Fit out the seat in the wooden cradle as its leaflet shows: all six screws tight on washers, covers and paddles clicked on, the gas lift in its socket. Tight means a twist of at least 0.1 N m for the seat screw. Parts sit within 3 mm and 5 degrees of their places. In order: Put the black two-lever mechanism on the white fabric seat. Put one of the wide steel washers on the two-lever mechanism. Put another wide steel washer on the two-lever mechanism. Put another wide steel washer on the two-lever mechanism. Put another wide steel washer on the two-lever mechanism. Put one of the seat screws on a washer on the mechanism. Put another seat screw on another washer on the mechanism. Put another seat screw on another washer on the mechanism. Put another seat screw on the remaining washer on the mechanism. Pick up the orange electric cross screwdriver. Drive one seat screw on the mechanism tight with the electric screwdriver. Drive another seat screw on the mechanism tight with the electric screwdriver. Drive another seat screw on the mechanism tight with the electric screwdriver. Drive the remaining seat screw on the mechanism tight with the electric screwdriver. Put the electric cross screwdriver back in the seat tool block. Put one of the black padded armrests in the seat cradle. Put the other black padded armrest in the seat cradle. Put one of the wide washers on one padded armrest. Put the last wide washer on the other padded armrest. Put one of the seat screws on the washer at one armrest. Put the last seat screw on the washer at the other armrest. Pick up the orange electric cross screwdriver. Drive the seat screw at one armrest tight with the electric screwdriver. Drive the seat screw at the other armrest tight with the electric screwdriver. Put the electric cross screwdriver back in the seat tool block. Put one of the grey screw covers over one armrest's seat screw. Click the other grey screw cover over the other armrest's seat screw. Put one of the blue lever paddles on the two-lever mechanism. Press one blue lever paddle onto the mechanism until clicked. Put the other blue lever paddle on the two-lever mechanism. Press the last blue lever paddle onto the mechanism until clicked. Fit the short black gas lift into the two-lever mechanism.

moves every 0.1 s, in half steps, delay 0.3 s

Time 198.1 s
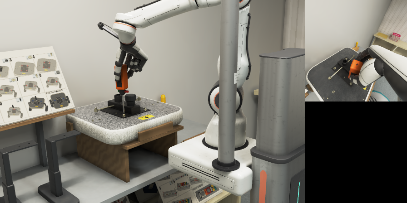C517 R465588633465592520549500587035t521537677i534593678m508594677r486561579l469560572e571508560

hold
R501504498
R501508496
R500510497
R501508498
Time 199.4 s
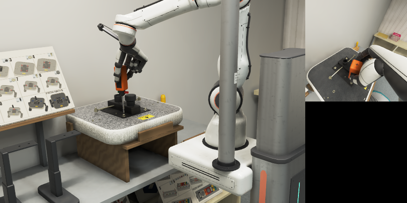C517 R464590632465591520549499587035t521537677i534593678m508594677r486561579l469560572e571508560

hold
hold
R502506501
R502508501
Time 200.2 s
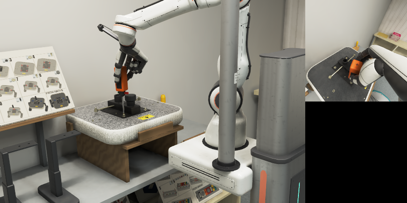C517 R464590632465592520549500587035t521537677i534593678m508594677r486561579l469560572e570508560

hold
R502510501
hold
hold
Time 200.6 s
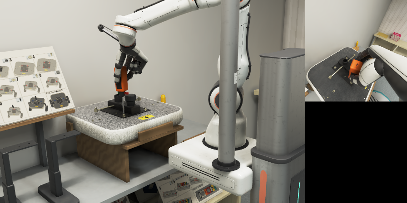C517 R464590632465591520549500587035t521537677i534593678m508594677r486561579l469560572e571508560

hold
hold
hold
R502510501
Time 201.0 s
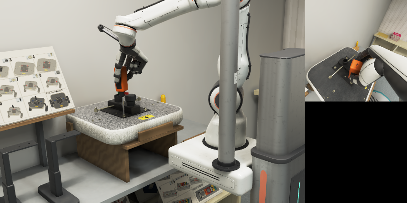C517 R464591632465591520549500587035t521537677i534593678m508594677r486561579l469560572e570508560

hold
hold
R503510500
hold
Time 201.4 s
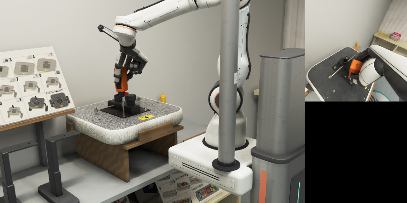C517 R464591632465591520549500587035t521537677i534593678m508594677r486561579l469560572e570508560

hold
R502510501
hold
hold
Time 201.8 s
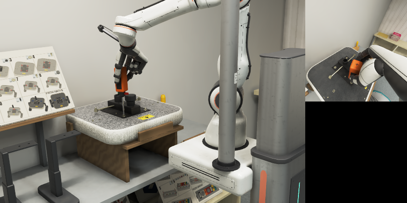C517 R464591632465591520549500587035t521537677i534593678m508594677r486561579l469560572e570508560

hold
R503510500
hold
hold
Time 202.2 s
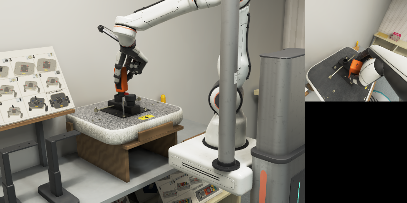C517 R464591632465591520549500587035t521537677i534593678m508594677r486561579l469560572e570508560

R502510501
R502504501
R502498501
R502496501
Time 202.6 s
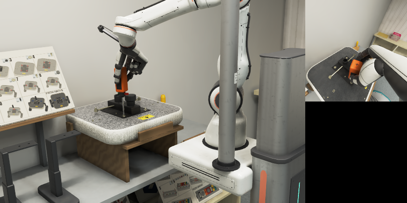C517 R464591632465591520549500587035t521537677i534593678m508594677r486561579l469560572e570508560

hold
hold
R503498500
R503500500
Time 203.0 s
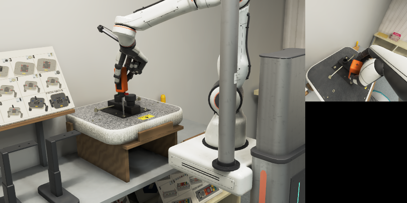C517 R464591632465592520549500587035t521537677i534593678m508594677r486561579l469560572e570508560

R503504500
hold
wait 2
R502502501
hold
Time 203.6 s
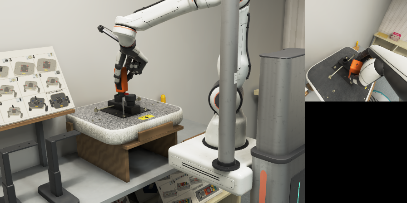C517 R464591632465592520549500587035t521537677i534593678m508594677r486561579l469560572e570508560

R502504501500502500500
Rt504541485
R503502500
hold
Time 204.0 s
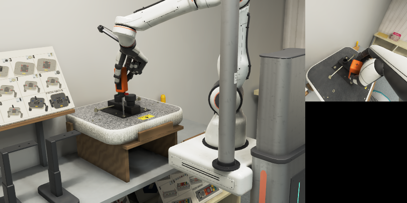C517 R464591632465592520549500587035t521537677i534593678m508594677r486561579l469560572e570508560

hold
R502502501
hold
hold
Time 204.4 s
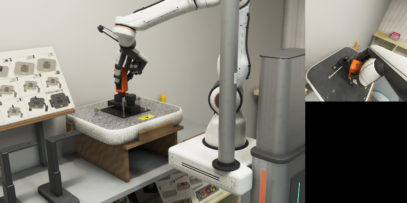C517 R464591632465592520549500587035t521537677i534593678m508594677r486561579l469560572e570508560

hold
hold
hold
hold
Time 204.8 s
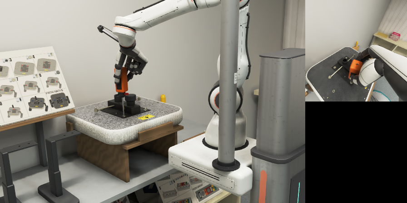C517 R464591632465592520549500587035t521537676i534593678m508594677r486561579l469560572e570508560

hold
hold
R502504501500502500500
R502502501
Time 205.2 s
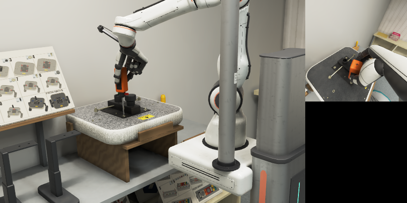C517 R464591632465592520549500587035t521537676i534593678m508594677r486561579l469560572e570508560

hold
hold
hold
hold
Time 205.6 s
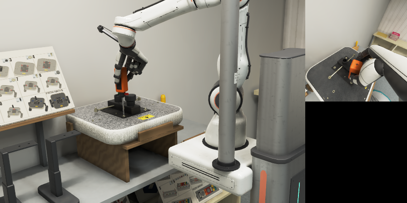C517 R464591632465592520550500587035t521537676i534593678m508594677r486561579l469560572e570508560

hold
hold
hold
hold
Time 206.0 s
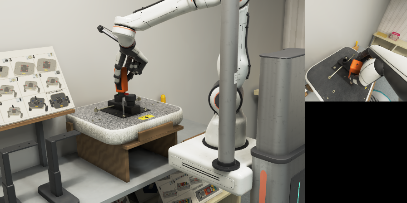C517 R464591632465592520550500587035t521537676i534593678m508594677r486561579l469560572e570508560

hold
hold
hold
R501502498501502498500
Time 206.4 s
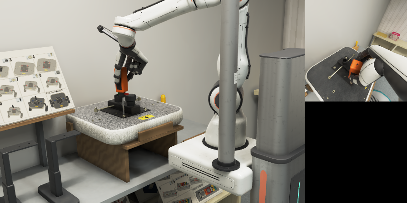C517 R464591632465592520550500587035t521537676i534593678m508594677r486561579l469560572e570508560

hold
R502502501500500500500
hold
hold
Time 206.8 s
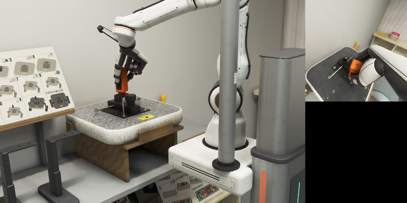C517 R464591632466592521551499586035t521537676i534593678m508594677r486561579l469560572e569508560

hold
R502500501
hold
R502502501t507541486
